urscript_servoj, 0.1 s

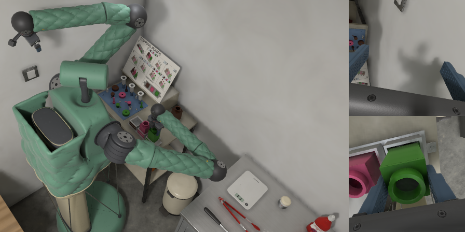R joints 66 44 -87 137 -112 93 -88, 474 -96 124, 0 0 -100, 0 -100 0, 56. L joints 133 -14 9 137 -148 -96 -158, 8 362 749, 23 51 -83, -12 86 50, 110. Torso joints 757. Base. Camera -418 -879 1713, 52 38 -76, 72 -68 15
servoj([1.1529, 0.7730, -1.5132, 2.3950, -1.9515, 1.6318, -1.5429]) # right
rq_move(126) # right
servoj([2.3299, -0.2396, 0.1637, 2.3917, -2.5908, -1.6683, -2.7625]) # left
rq_move(0) # left
set_torso([0.757])
set_base([0.000, 0.000, 0.0000])

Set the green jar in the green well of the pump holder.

servoj([1.1233, 0.7724, -1.5375, 2.3768, -1.9998, 1.6102, -1.5542]) # right
rq_move(138) # right
set_base([0.000, 0.000, 0.0002])
